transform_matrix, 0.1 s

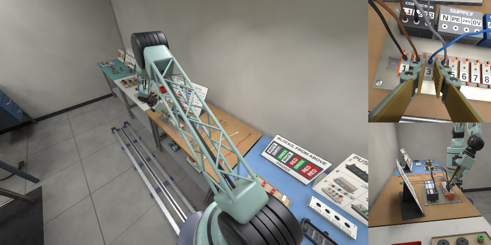R 966 18 79, 17 -48 -86, -93 -36 2, 18. Base. Head -20 44. Camera 57 182 861, 67 -25 -70, -34 -94 0
matrix: 0.318 -0.933 0.169 0.966 -0.798 -0.359 -0.483 0.018 0.511 0.019 -0.859 0.079; gripper: 0.018
base: 0.000 0.000 0.000
head: -0.351 0.769

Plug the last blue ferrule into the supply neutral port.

matrix: 0.318 -0.933 0.169 0.965 -0.800 -0.360 -0.480 0.019 0.509 0.018 -0.861 0.083
